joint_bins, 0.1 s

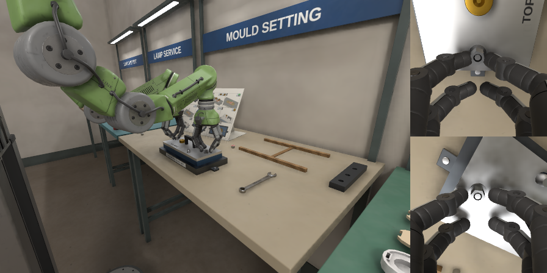R joints -14 -3 38 75 125 141 16, 488 -94 70, 0 0 -100, -55 84 0, 20, tips 19 -18 147, 18 18 146, -18 18 147, -18 -18 146. L joints -8 2 18 95 114 155 122, 468 140 71, 0 0 -100, -100 1 0, 10, tips 18 12 146, 18 -14 146, -18 -9 145, -18 9 145. Torso joints 772. Base. Camera 62 -655 325, 57 77 -29, 80 -60 -3

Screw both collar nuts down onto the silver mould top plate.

128 128 128 128 128 128 128 40 128 128 128 128 128 128 128 128 128 128 128 128 127 127 134 122 131 124 91 0 128 127 128 128 129 128 128 130 127 128 126 127 128 128 128 128
